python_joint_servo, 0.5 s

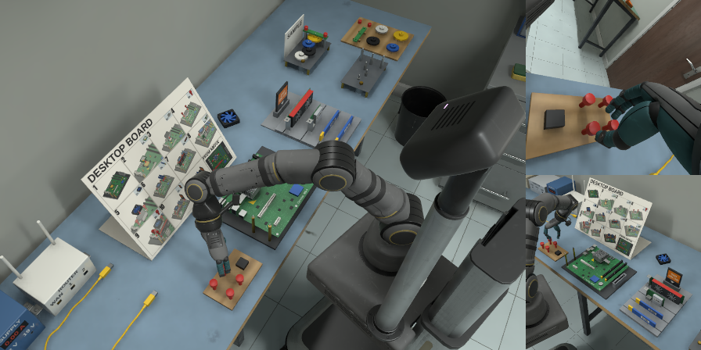R joints -45 37 -3 82 37 79 -123, 308 359 78, 0 -1 -100, -88 47 0, 29, tips 13 19 104, 20 60 105, 5 60 106. Torso joints 523. Base. Camera -167 651 1157, 45 -41 -79, -67 -74 0
arm.servo_j([-0.781, 0.640, -0.053, 1.428, 0.645, 1.378, -2.142])
arm.gripper.move(0.029)
arm.move_thumb(0.013, 0.019, 0.104)
arm.move_index(0.020, 0.060, 0.105)
arm.move_middle(0.005, 0.060, 0.106)
torso.move(0.523)
base.move(0.000, 0.000, 0.000)

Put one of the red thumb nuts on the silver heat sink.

arm.servo_j([-0.796, 0.695, -0.075, 1.455, 0.672, 1.318, -2.199])
arm.gripper.move(0.018)
arm.move_thumb(0.013, 0.024, 0.104)
arm.move_index(0.020, 0.056, 0.105)
arm.move_middle(0.005, 0.054, 0.106)
